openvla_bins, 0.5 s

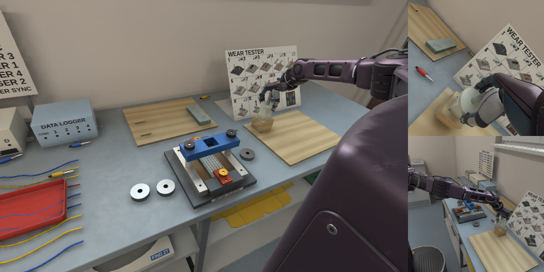R 254 -124 830, -4 78 62, -50 -56 67, 48, tips 15 8 105, 19 70 105, 5 68 105, -9 35 47, -18 35 42. Base. Camera 514, 7 -79 -61

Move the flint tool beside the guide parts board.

128 134 132 128 127 129 104 127 128 128 128 128 128 128 128 128 128 128 128 128 128 128 128 128 128
